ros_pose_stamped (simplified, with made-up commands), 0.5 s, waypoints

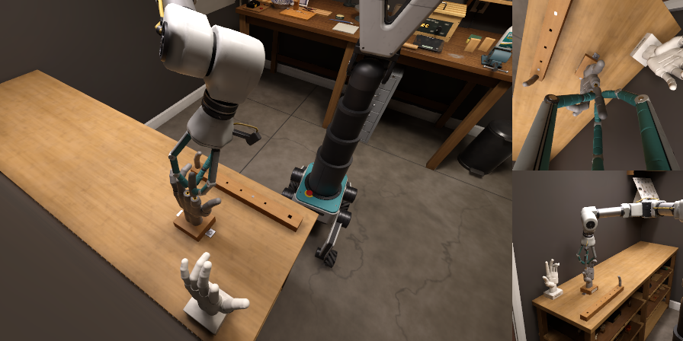R 629 -283 215, 24 -28 -93, 96 -3 26, 13, tips 0 -11 198, 13 7 199, -10 6 199. Base. Camera 871 -26 653, -60 -25 -76, -43 90 3
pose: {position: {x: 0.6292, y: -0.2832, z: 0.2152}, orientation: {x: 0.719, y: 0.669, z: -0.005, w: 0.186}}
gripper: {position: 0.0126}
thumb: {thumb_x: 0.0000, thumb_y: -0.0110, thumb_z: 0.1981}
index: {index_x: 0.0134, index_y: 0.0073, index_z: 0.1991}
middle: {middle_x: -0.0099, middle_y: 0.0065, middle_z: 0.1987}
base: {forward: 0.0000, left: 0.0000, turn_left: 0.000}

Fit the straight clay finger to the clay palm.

pose: {position: {x: 0.6283, y: -0.2845, z: 0.2083}, orientation: {x: 0.735, y: 0.653, z: 0.003, w: 0.181}}
gripper: {position: 0.0004}
thumb: {thumb_x: 0.0010, thumb_y: 0.0010, thumb_z: 0.1941}
index: {index_x: -0.0086, index_y: -0.0047, index_z: 0.1891}
middle: {middle_x: 0.0096, middle_y: -0.0014, middle_z: 0.1914}
base: {forward: 0.0000, left: -0.0002, turn_left: 0.000}
